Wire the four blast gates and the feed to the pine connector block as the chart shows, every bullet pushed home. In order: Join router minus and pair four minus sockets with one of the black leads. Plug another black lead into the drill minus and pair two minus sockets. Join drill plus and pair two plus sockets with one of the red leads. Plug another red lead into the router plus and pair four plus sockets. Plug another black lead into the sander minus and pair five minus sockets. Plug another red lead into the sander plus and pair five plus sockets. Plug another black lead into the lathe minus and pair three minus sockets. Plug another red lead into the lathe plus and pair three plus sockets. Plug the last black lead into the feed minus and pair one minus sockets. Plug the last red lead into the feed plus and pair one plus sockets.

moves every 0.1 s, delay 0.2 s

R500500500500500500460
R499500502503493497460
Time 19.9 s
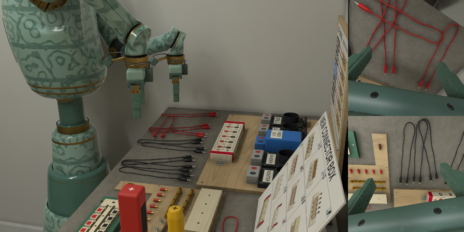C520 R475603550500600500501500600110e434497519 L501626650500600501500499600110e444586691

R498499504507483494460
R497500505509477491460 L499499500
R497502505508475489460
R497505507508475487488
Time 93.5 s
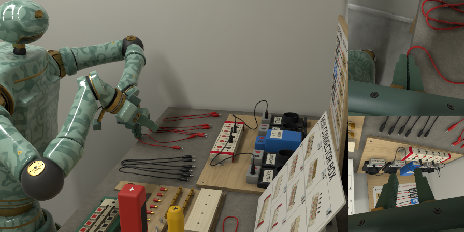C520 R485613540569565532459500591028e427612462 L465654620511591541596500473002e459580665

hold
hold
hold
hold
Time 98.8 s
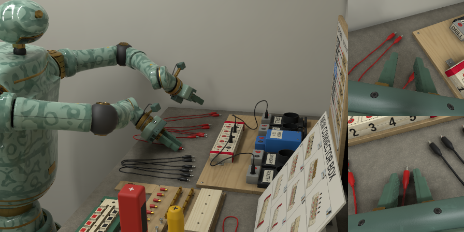C520 R503653591579557477472500404011e449604535 L523631652565558549560500420028e448590685

R499500499
R499497499
R500485499504501501500
R501471499509503501500
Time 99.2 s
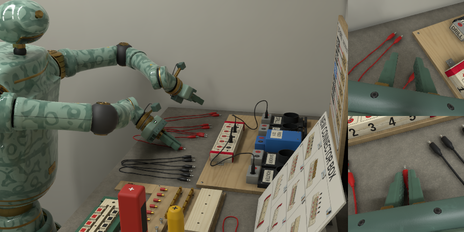C520 R502653591578558477471500404009e449604535 L523631652565558549560500420028e448590685

R502467498518506502500
R504470497526509504500
R507474496530511506500
R509477495530513507500
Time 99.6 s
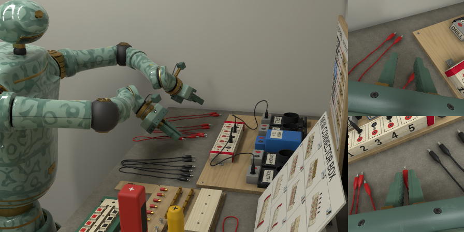C520 R503641591575564486463523410009e451599527 L523631652565558549560500420028e448590685

R510480494529514508500
R510483493528514509500
R511484493528514510500e501499479
R512485493527514511500 L499500498
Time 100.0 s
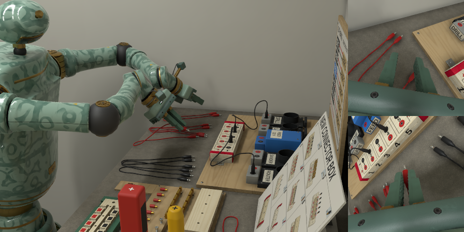C520 R508631588566575504441556442009e452599517 L523631652565558549560500420028e448590685

R513486492526515513500 L497502492500498500500
R513488491525516514500 L495505483500496500500
R513488491524516515500 L494507472500494500500
R514488491523517516500 L492508464500493500500
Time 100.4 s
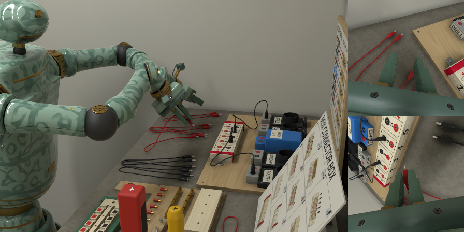C520 R513626585557580519424560475009e452599511 L522632648564558551562500422028e450591682

R514488491522517517500 L491509460500492500500
R514488491521517518500 L490510460500492500500
R513488491520517520500 L490511460501492500500
R513487492519517521500 L491512461501492500500
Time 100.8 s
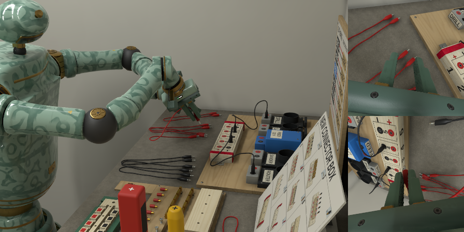C520 R519621580543583535410541515009e452599508 L518637632558558557570500429028e459592666

R513486492518517522500 L491513465500493500500
R511486493516516520500 L493512472500495500500
R506491496509510513500 L495507484500497500500
hold
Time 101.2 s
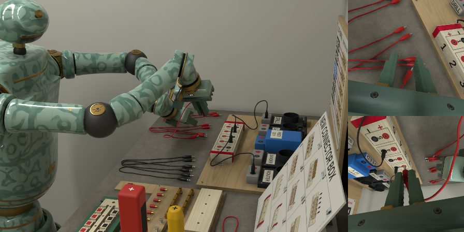C520 R524616577528582549410504544009e452594511 L514642618552557563577500436028e464592649

R499499500500501500500 L499500500
hold
hold
R500500500
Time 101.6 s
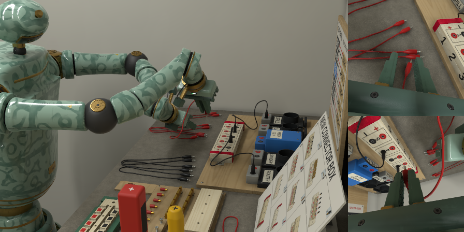C520 R525615576527582551412500547009e452594511 L513643616551557564578500437028e464592647

hold
hold
hold
R499499500
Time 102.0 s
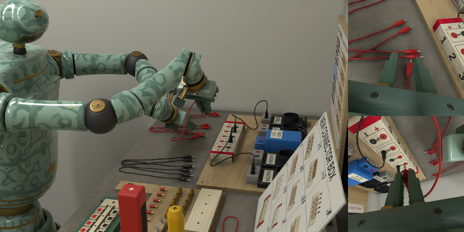C520 R525615576527582551412500547009e452594512 L513643616551557564578500437028e464592648

hold
hold
hold
hold
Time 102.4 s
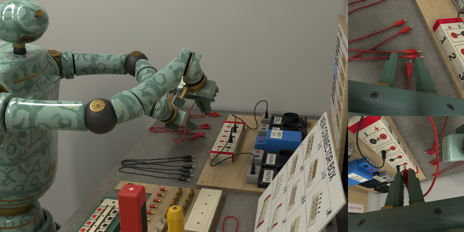C520 R525615576527582551412500547009e452593512 L513643616551557564578500437028e464592648

hold
hold
hold
hold
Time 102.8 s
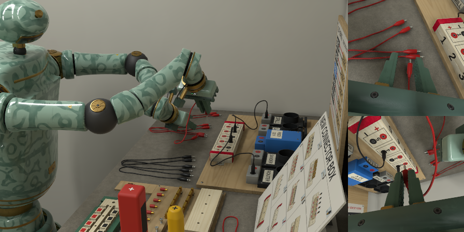C520 R525615576527582551412500547009e452593512 L513643616551557564578500437028e464592648

hold
hold
hold
hold
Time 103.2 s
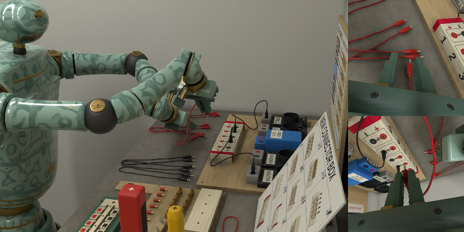C520 R525615576527582551412500547009e452593512 L513643616551557564578500437028e464592648

hold
hold
hold
hold
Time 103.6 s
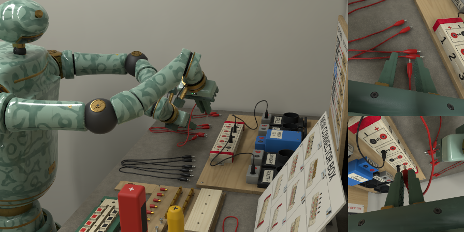C520 R525615576527582551412500547009e452593512 L513643616551557564578500437028e464592648

hold
hold
hold
hold
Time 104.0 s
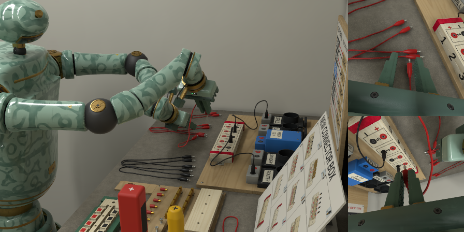C520 R525615576527582551412500547009e452593512 L513643616551557564578500437028e464592648

L506512497500501500492
L512524495500502500500
L510524497
L504515500
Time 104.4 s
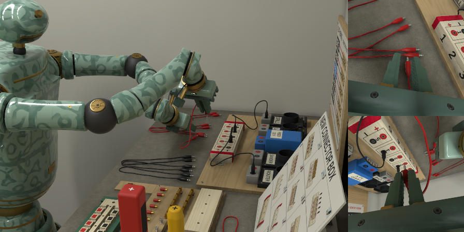C520 R525615576527582551412500547009e452594512 L517649615552557563577501436020e464597646

L500509500
L499505500
L500503500
hold
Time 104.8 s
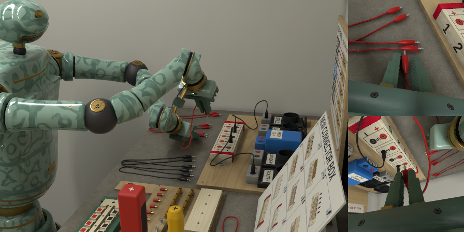C520 R525615576527582551412500547009e452593512 L517653615552557563577501436020e463601645

hold
L500502500499500500500
hold
hold
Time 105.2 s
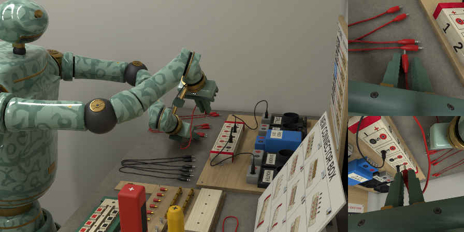C520 R525615576527582551412500547009e452594512 L517653615553557563577500436020e463601645

hold
hold
hold
hold
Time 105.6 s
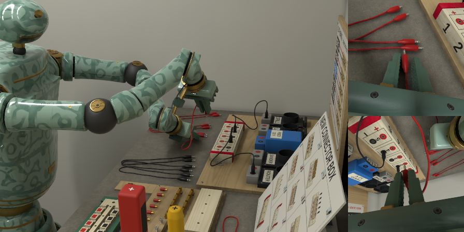C520 R525615576527582551412500547009e452594512 L517653615553557563577500436020e463601645

hold
L499501501
L499500502500500500480
hold
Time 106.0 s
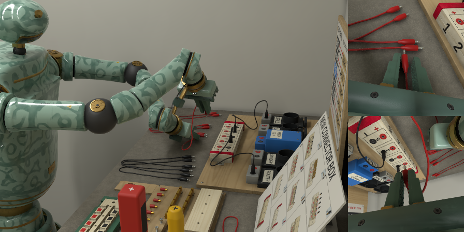C520 R525615576527582551412500547009e452594512 L517653615553557563577500436021e463601645

hold
hold
L499497500
L499484500
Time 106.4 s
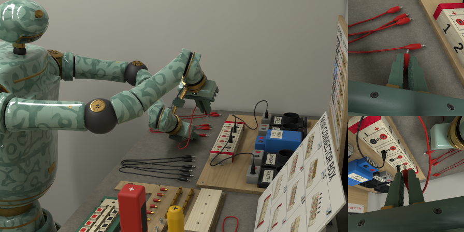C520 R525615576527582551412500547009e452593512 L517653615553557563577500436010e463601646

L500469500498499499500
L502457502489496494500
L505454504481492488500
L509457507475489485500
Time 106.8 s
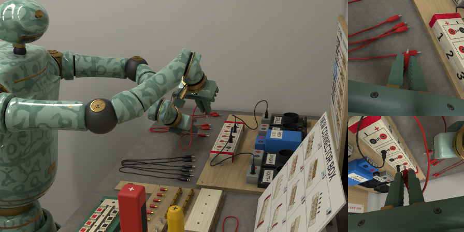C520 R525615576527582551412500547009e453593512 L517642616554560560578493437010e464594649

L512464509473487486500
L515470511473487487500
L517476512473486488500
R498500502500502500500 L519481514472486489500
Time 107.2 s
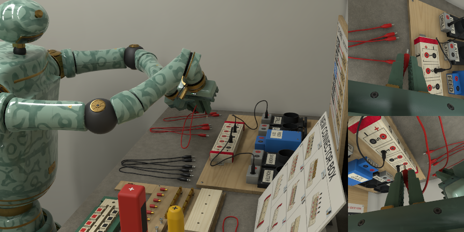C520 R525615576527582551412500547009e452593512 L522626619556570544582458462010e461587660

R497500505500504500500 L520485515472485490500
R495500508499507501500 L520489516472485491500
R494500511499509501500 L521492516472484493500
R494501512499510501500 L522494517472484495500
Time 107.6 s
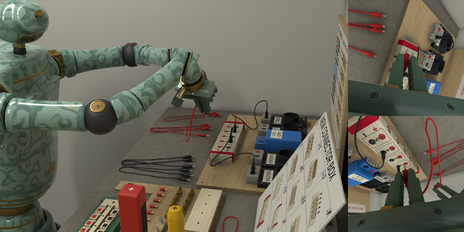C520 R524615578529582548415499553009e452594512 L531620625558577526580439503010e458588669

R494501511499510501500 L523496517472483496500
R494501511499509500500 L523498517472484497500
R493501511499510500500 L523499518472483498500
R493501511499510500500 L523500518472482500500
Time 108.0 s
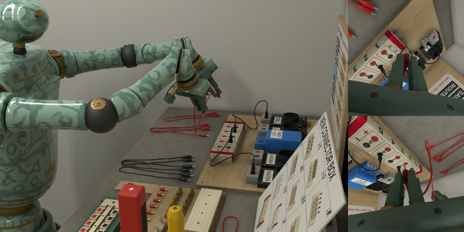C520 R522616583535583543423499564009e453594513 L542618632557582506571447546010e456590673

R493500511500510500500 L523501517472482502500
R494501511500510500500 L522502517472483504500
R494501511500510500500 L521502516474484504500
R494501511500510500500 L517501512479486504500
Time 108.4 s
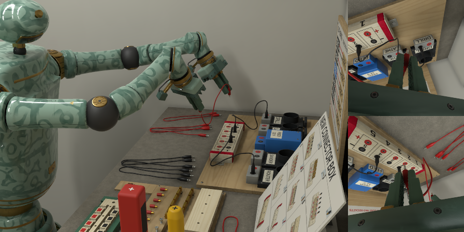C520 R520617588541584536434500575009e453593516 L552618639554583486556477579010e457592671

R493500511500510500500 L511500507485490503500
R493501510500510499500 L505499503492495502500
R493501511500510499500
R494501511500510499500
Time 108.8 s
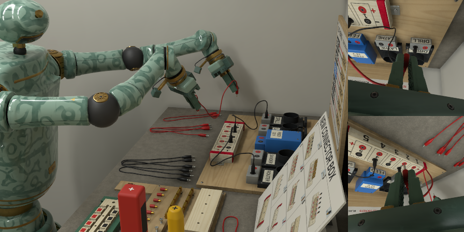C520 R518618593546584530446500584009e453592520 L557619643552582475544500590010e459591666

R494500511501510499500
R494500511501510499500
R494501510501509499500
R494501509500508499500
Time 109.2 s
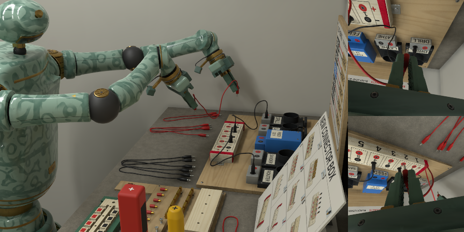C520 R516618598551583523460500592009e452590525 L557619643552582475544500590010e459591665

R495500508500507499500
hold
hold
R499500500
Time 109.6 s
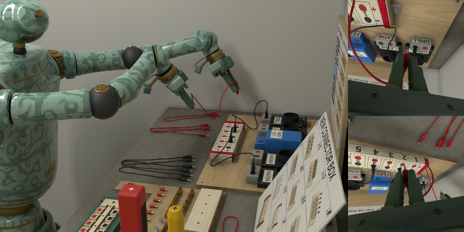C520 R514619601554582518469500595009e452590529 L557619643552582475544500590010e459591665

R499500500
hold
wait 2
B502500500
B505501500
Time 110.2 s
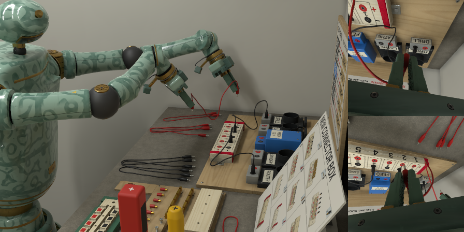C520 R514619601554582518469500595009e452590529 L557619643552582475544500590010e459591665

B508502500
B510502500
B512503500
B515503500
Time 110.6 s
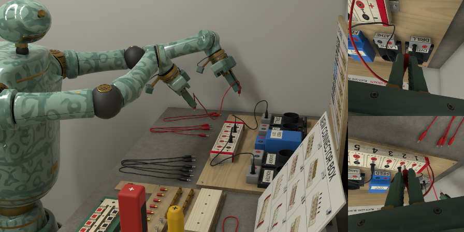C520 R517619602554582518468500595009e455590529 L561619643551582475544500590010e462591666

B516503500
B518504501
B519504501
B519504500
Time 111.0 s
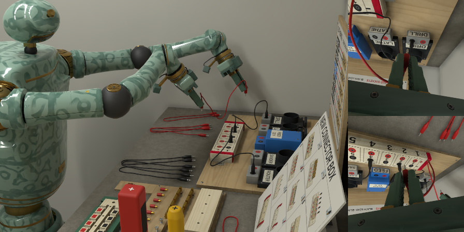C520 R524619602554582518468500595009e462590530 L567619644552582475544500590010e469591666

B519504500
B520504500
B520504500
B518504500
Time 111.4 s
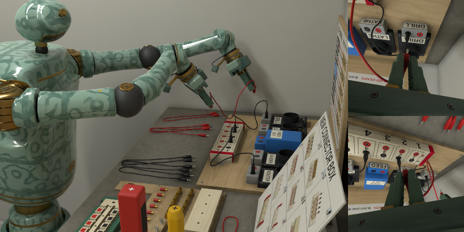C520 R532619603554582518468500595009e470590531 L576619645552582475544500590010e478590667

B517504501
B515504501
B514503500
B512502500
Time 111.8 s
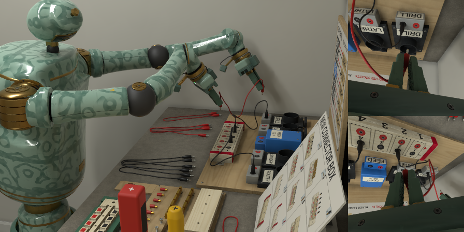C520 R540619605554582518468500595009e478590532 L583619646552582475544500590010e485590669

B509502500
B507502500
hold
hold
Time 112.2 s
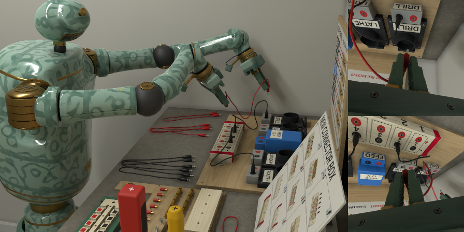C520 R544619605554582518468500595009e482590533 L588619647552582475544500590010e489591669

hold
hold
hold
hold
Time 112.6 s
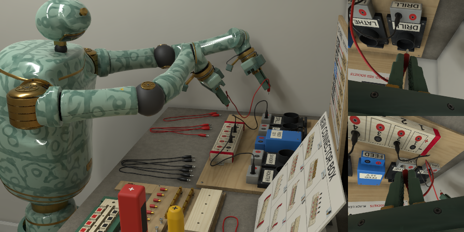C520 R544619605554582518468500595009e482590533 L588619647552582475544500590010e489590669

hold
hold
R498515501 L498517501
R498531502 L497533502
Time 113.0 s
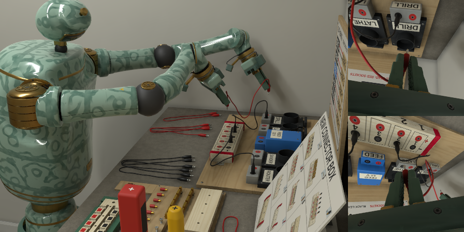C520 R544619605554582518468500595009e482590533 L588619647552582475544500590010e489591669

R498534501 L498536502
R499527500 L499528501
R498521499 L499522499
R499517499 L499518499
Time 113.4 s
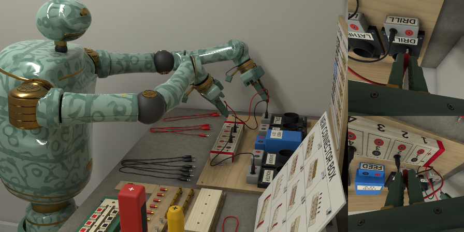C520 R544631606554582518468500595009e482597532 L587632648552582475544500590010e488598671

R499510500 L499510500
L499503500
hold
hold
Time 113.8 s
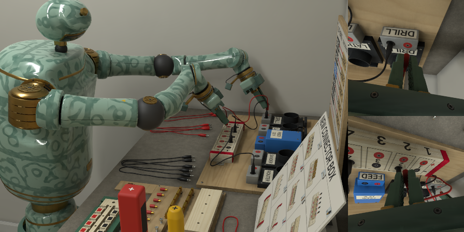C520 R544636606554582518468500595009e481600532 L587638648552582475544500590010e487601671

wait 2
R500502500 L500501499
R500505500 L501503498
R500506500 L501504499
R500504500 L500504500
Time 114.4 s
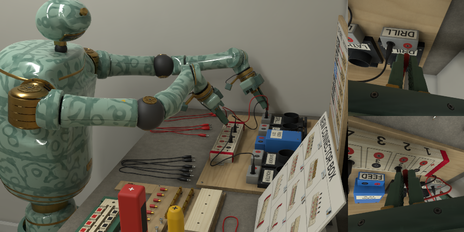C520 R544637606554582518468500595009e481600532 L587638647552582475544500590010e488601670

R499504500 L499504500
R499505500 L499504500
R500505500 L499505500
R500504500 L499506500
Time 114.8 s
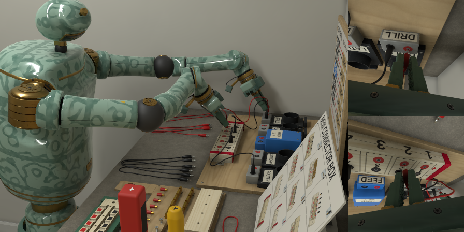C520 R544639606554582518468500595009e481602532 L588640647552582475544500590010e488602670

R500503500
hold
hold
R500507500500499501500 L500507500500500502500
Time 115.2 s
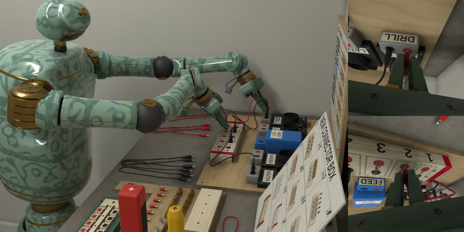C520 R544640606554582518468500595009e481602532 L587641647552581475543500590010e487602671

R500512500499499502500 L500512500501500503500
R500513500499500503500 L500514500
R501515500 L500516500501500503500
L500516500
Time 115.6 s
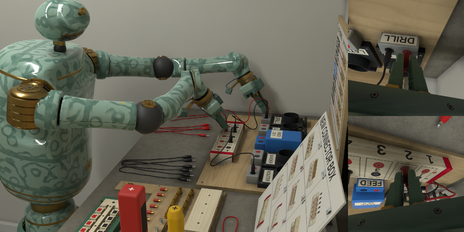C520 R544642606554582518468500595009e481603532 L587642647552582475543500590010e488602669

R500509500 L500511500
R500503500499500502500 L500505500501500502500
R500497500500500500500 L499499500500500500500
R500496500 L499498500
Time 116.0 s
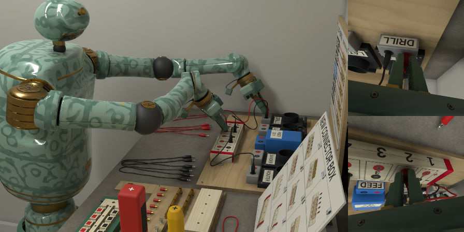C520 R544642606554582518468500595009e481603532 L587643647552582476543500590010e488603669

hold
hold
hold
R500497500500500499510 L499499499500500500510
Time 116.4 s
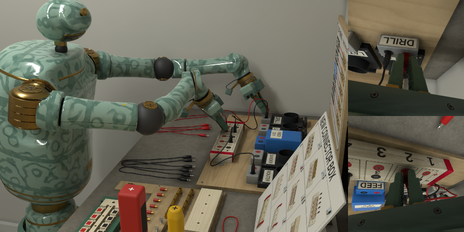C520 R544642606553583518468500595009e481603532 L587643647552582475543500590010e487603670

R500497500500500499507 L499499500500500500506
R499499500 L499500500
R498499500 L499499500
R494487497 L495489502
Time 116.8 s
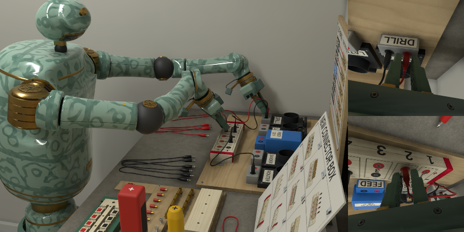C520 R544642606554582518468500595016e481603532 L587643647552582475543500590016e487603670

R489473495499499499512e504485490 L490477504500500500512
R488463494495496498500 L488469504501501499500
R491459493490492497500 L489466503502503498500
R497457488483487495500 L492463500503505497500e495484512
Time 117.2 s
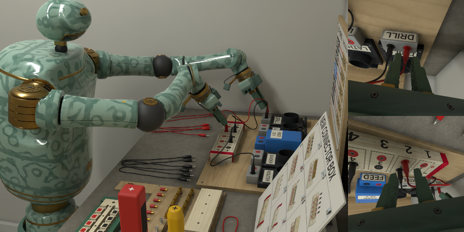C520 R540632604555582517465503594028e482598529 L584635649552582476543499590028e485601675

R501459482477483494500 L493460496504507496500
R504463477474481494500 L492458490506508495500
R507468472474481495500 L491459485507509494500
R510475469474482496500 L490463479508511493500
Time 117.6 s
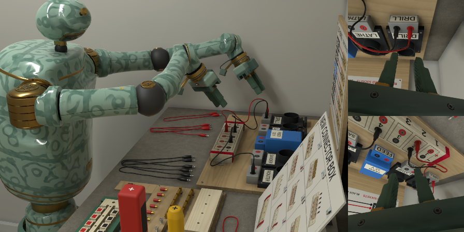C520 R540614596558581504444537574028e483585529 L580616646556580476552489584028e484594679

R512480466473482497500 L488467474509512492500
R513484465473482498500 L486473469510511492500
R513487463473482499500 L486477465511512491500
R514490461473483501500 L486482462511512491500
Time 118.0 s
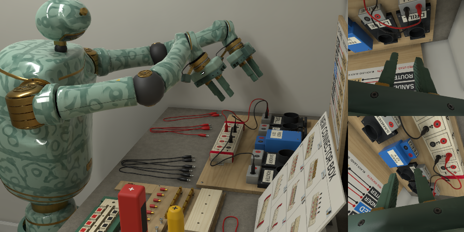C520 R544606583561579490431558542028e483579524 L576604637561576477562474574028e483590681

R515492460472483502500 L485487461511512492500
R516494460473484503500 L485491460511511492500
R516496459473484503500 L485493459511511492500
R516498458472484505500 L485496459511510492500
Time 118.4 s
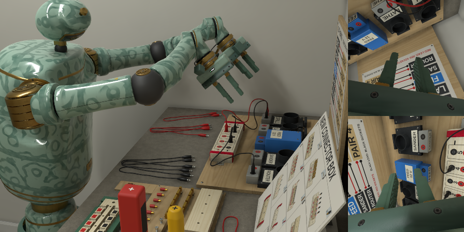C520 R550603566562575475423563498028e482577518 L569598621567571478568454557028e485589678

R516499458472484506500 L485499458511510493500
R517499458472485507500 L485500459511510493500
R516500458473486508500 L486501460512510492500
R515501459473486509500 L486501461512509492500e509495481
